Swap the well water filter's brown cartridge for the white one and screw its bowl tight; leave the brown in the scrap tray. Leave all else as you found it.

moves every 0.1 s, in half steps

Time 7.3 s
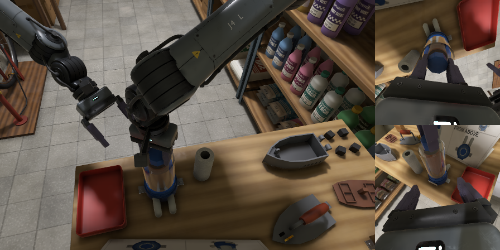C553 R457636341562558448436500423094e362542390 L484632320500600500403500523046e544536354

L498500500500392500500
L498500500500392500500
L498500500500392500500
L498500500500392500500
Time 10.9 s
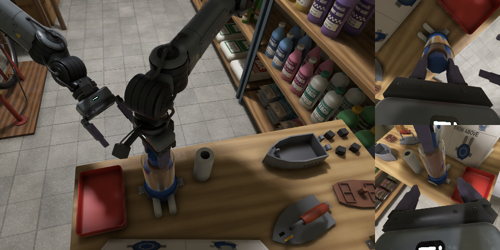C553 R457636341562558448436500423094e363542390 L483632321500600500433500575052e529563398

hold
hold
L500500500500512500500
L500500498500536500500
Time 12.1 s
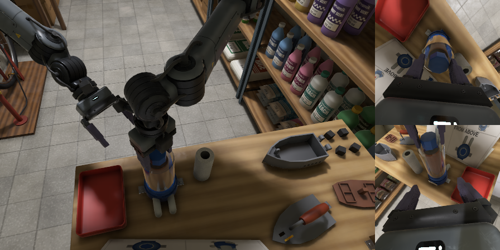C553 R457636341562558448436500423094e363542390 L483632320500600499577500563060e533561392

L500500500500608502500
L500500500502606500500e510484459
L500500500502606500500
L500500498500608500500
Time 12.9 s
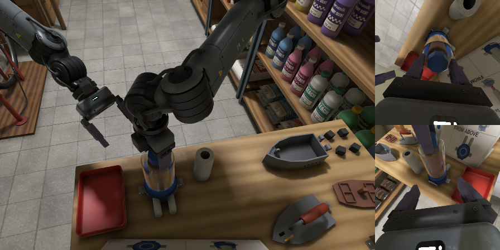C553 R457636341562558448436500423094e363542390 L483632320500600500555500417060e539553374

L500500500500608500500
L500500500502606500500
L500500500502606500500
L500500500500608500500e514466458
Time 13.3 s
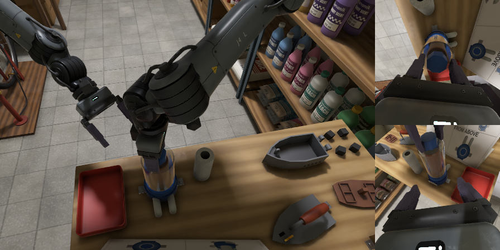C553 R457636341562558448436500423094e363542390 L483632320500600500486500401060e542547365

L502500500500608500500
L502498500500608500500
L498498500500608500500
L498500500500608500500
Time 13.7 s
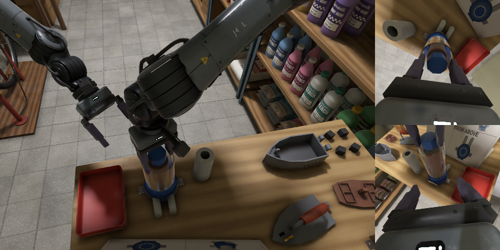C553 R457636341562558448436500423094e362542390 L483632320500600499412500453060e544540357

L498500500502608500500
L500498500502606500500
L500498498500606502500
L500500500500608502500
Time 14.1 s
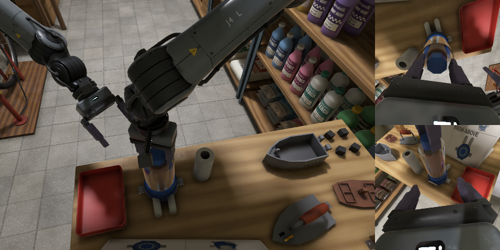C553 R457636341562558448436500423094e362542390 L483632320500600500406500534060e543534352

L500500500500596500500
L500500500500576500500
L500500500500548500500
L500500500500520500500
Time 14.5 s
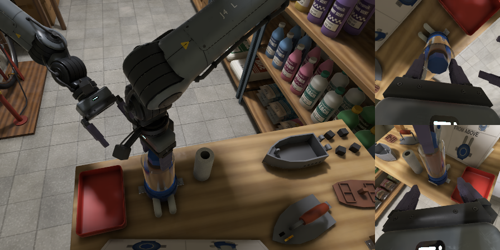C553 R457636341562558448436500423094e362542390 L483632320500600500433500574060e543529349

hold
hold
L500498500500498500460
L500500500500498500460
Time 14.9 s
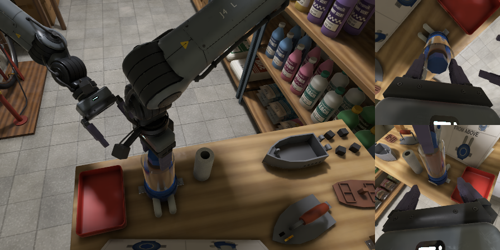C553 R457636341562558448436500423094e362542390 L483632320500600500433500575060e542529348

L500500500500500500460
hold
hold
L500500500500500500460
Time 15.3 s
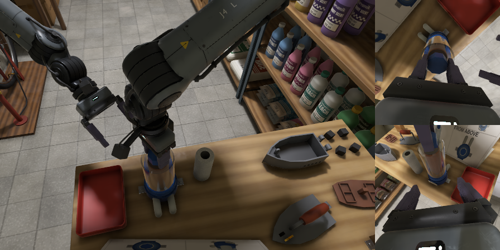C553 R457636341562558448436500423094e362542390 L483632320500600500433500575046e542529348

L500500500500500500490
L500500500500500500490
L500500500500494500490
L500500500500468500500
L500500500500440500500
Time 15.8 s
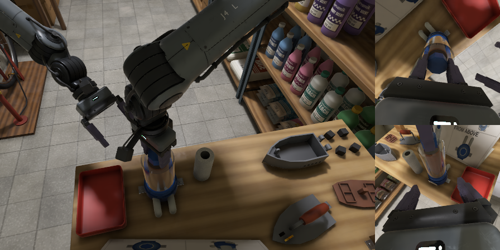C553 R457637341562558448436500423094e362542390 L483632320500600500422500562046e543530349

L500500500500416500500
L500500500500398500500
L498500500500392500500
L498500500500392500500
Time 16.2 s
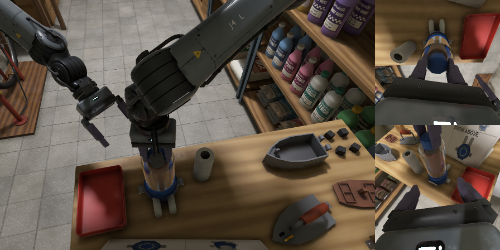C553 R457636341562558448436500423094e362542390 L484632320500600500400500500046e544535353

L498500500500392500500
L496500501500392500500
L496500501500392500500
L496500501500392500500
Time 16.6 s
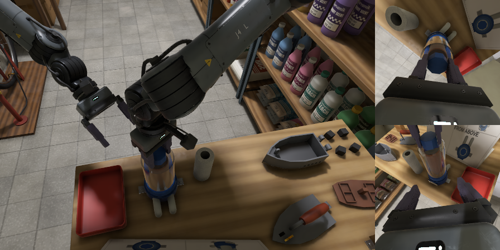C553 R457637341562558448436500423094e362542390 L484632320500600500433500426046e544541359

L496500499500392500500
L494500499500392502500
L494500499500392502500
L493500497500392502500
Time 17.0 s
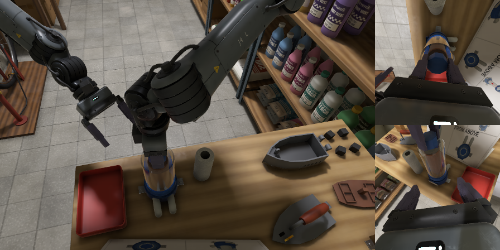C553 R457637341562558448436500423094e362542390 L484631321501600500510500400046e542547365

L493500497500392502500
L493500495498392502500
L495500495498392502500
L495500495498390500500
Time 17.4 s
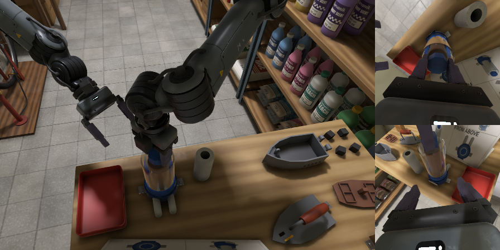C553 R457637341562558448436500423094e362542390 L484631321500600501586500449046e539553374

L495500495498390500500
L496500493498392500500
L496500493498392500500
L496500493498392500500
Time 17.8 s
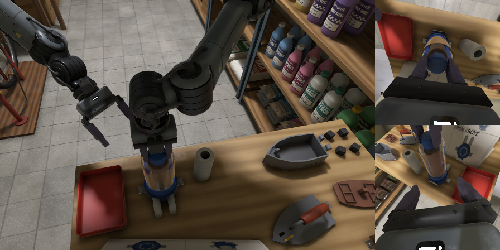C553 R457637341562558448436500423094e362542390 L483631321500600501596500530046e535559385

L499500494498390500500
L499500494500390500500
L499500494500392500500
L501500494500392500500
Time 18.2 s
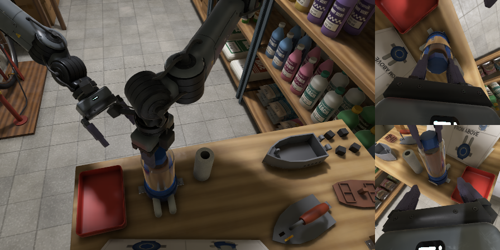C553 R457637341562558448436500423094e362542390 L483631321500600500542500591046e532562393

L501500496500392500500
L501500496500392500500
L501500496500392500500
L502500498500394500500
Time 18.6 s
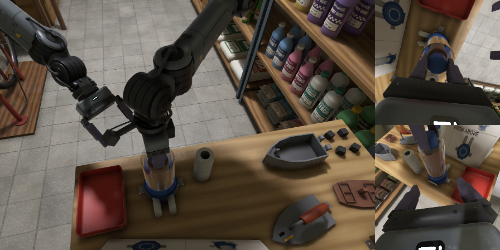C553 R457637341562558448436500423094e362542390 L483631320500600500460500592046e530563397

L502500498500408500500
L502500498500428500500e496500501
L500500500500460500500
L500500500500488500500
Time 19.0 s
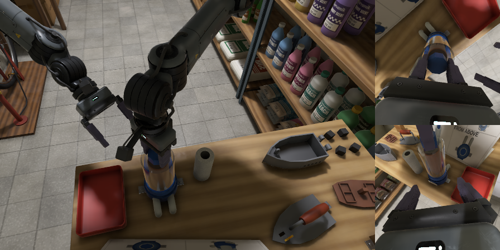C553 R457636341562558448436500423094e362542390 L483631320500600500425500566046e529563398

hold
hold
L500500500500500500514
hold
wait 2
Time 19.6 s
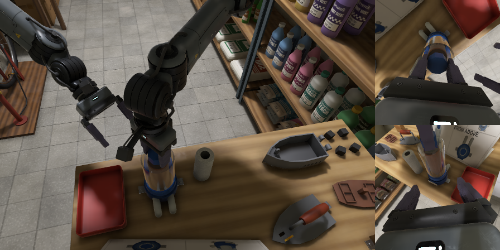C553 R457636341562558448436500423094e362542390 L483631320500600500424500565053e529563398

hold
hold
L500500500500514500500
L500500500500536500500
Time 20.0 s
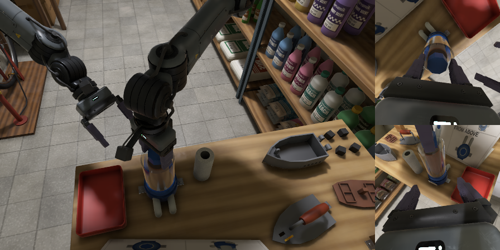C553 R457636341562558448436500423094e362542390 L483631320500600500427500569060e529563397

L500498500500562500500
L500498500500588500500
L500500500500604500500
L502502500500608502500
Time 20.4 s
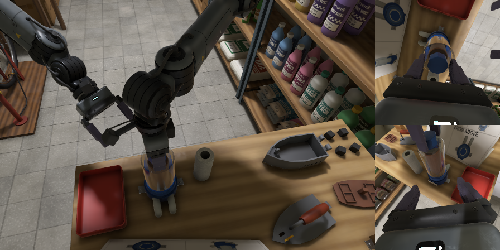C553 R457636341562558448436500423094e362542390 L483631320501600500482500598060e531563396

L502500500500608502500
L500500500500608500500
L500500500500608500500
L500500500502606500500
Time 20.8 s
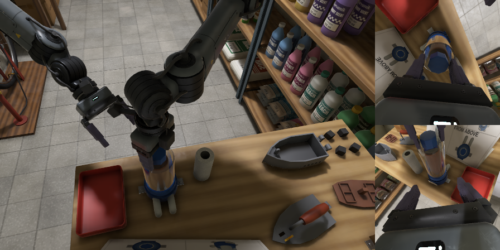C553 R457636341562558448436500423094e362542390 L483631320500600499561501579060e533562393

L500500500502606500500
L498500500500608500500
L500500500500608500500
L500500500502606500500
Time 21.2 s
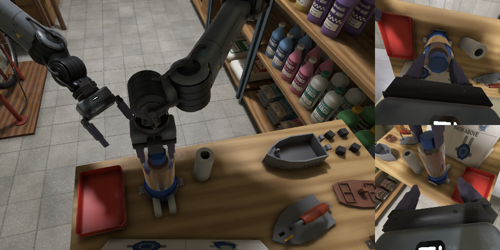C553 R457636341562558448436500423094e362542390 L483631320500600499598500518060e535560386

L500500498502606500500
L500500498500608500500e516474450
L500500500500608500500
L502500500502606500500
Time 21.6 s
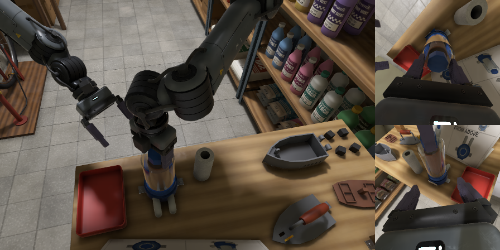C553 R457636341562558448436500423094e363541390 L483631320500600499572499431060e538555376

L500500500502606500500
L500498500500608500500
L500500500500608500500
L500500500502606500500
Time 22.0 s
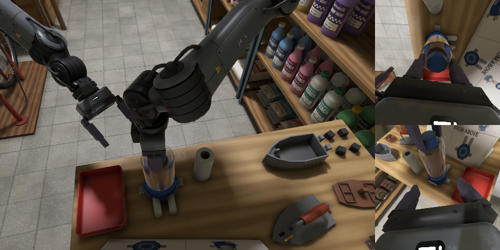C553 R457636341562558448436500423094e363542390 L483631320500600499498499400060e542549367

L500500500502606500500e510468459
L500500500500608502500
L500500500500608500500
L498498500500608500500
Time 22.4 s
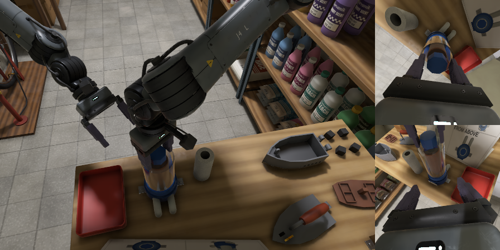C553 R457636341562558448436500423094e362542390 L484631320500600500424500434060e544542359

L498498500500608500500
L500500500500608500500
L500500500500608500500
L500498500500608500500
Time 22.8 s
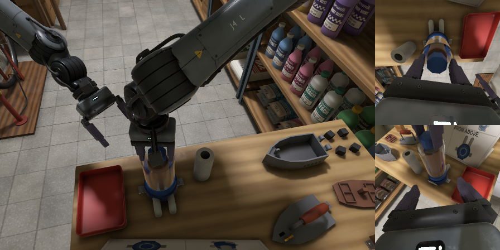C553 R457637341562558448436500423094e362542390 L483631320500600500400500502060e544536353

L500500500502596500500
L500500500502574500500
L500500500500546500500
L500500500500520502500
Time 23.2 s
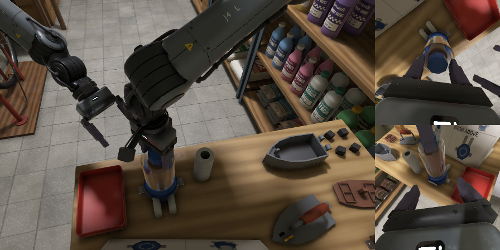C553 R457636341562558448436500423094e362542390 L483631320500600500422500562060e543531350

hold
hold
hold
L500500500500500498460
L500500500500500498460
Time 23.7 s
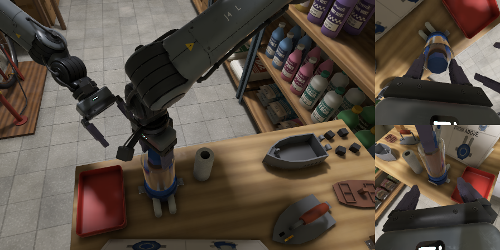C553 R457636341562558448436500423094e362542390 L483631320500600500425500566060e543531350

L500500500500500500460
hold
L500500500500500500460
L500498498500500500460
